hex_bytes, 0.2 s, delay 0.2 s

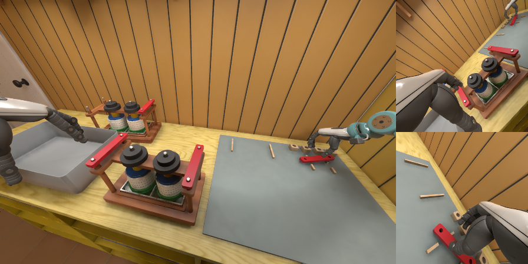R 521 399 420, -1 100 0, -19 0 98, 43, tips 16 18 124, 21 76 126, 4 76 126. L -281 183 180, 0 100 1, -32 1 -95, 94, tips 15 8 124, 21 -101 126, 4 -101 126. Base. Head -8 36. Camera 486, 0 59 81, 100 0 0

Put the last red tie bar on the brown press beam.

7E37FE8108008008008BA800800800800800800800800800800800800800800800057800800800800800800800800800800800800800800
